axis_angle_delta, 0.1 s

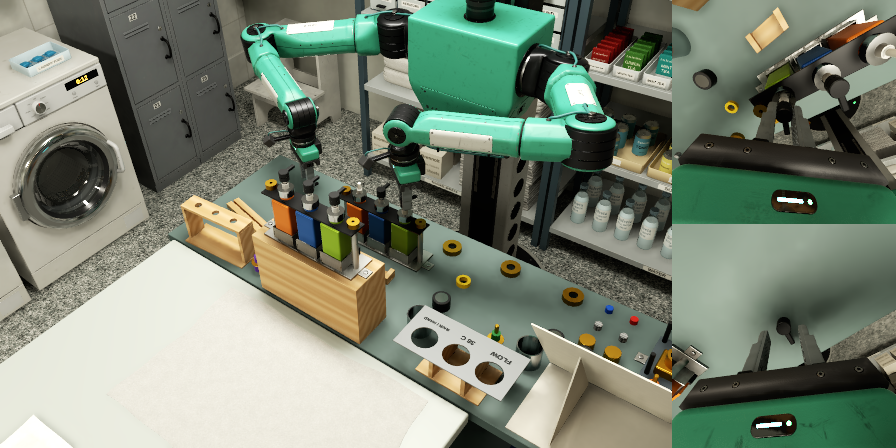R 475 -268 49, 0 0 -100, -48 -88 0, 38. L 532 102 175, -2 1 -100, -65 -76 1, 20. Base. Camera 1535 810 1162, -56 -52 -65, -64 77 -7

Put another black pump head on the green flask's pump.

right position: 0.0 0.0 0.0
left position: -0.1 0.1 0.2; rotation: 0.47 0.87 -0.14 0.3; gripper: 1.0
base: 0.0 0.0 0.0
